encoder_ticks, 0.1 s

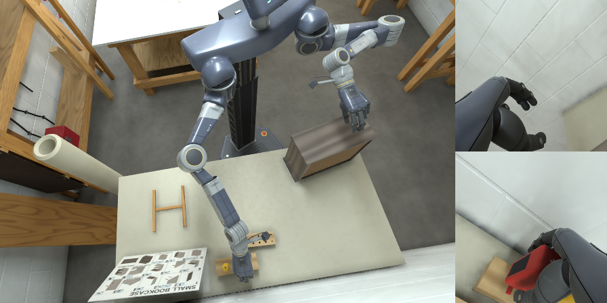R joints 48 84 -118 46 84 -33 36, 654 -470 951, 0 1 -100, 91 -40 0, 62, tips 15 9 125, 21 85 125, 4 85 125, -13 87 122, -27 84 110. L joints 54 94 -73 134 41 -77 65, 461 119 1240, 51 0 -86, -82 28 -49, 44, tips 15 -17 124, 24 -76 126, 6 -77 125, -10 -40 66, -22 -39 60. Torso joints 688. Base. Camera 625 -444 2031, -38 15 -91, 52 85 -8
2589,3005,706,2573,3002,1677,2455,62,15,9,125,21,85,125,4,85,125,-13,87,122,-27,84,110,2663,3115,1215,3577,2514,1176,2787,44,15,-17,124,24,-76,126,6,-77,125,-10,-40,66,-22,-39,60,688,0,0,2048

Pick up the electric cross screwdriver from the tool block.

2582,2984,700,2556,2993,1693,2458,62,15,8,124,21,86,125,4,85,126,-13,87,122,-28,88,109,2663,3115,1215,3577,2514,1176,2787,44,15,-18,125,24,-76,126,6,-77,126,-10,-40,66,-21,-39,60,688,0,0,2048
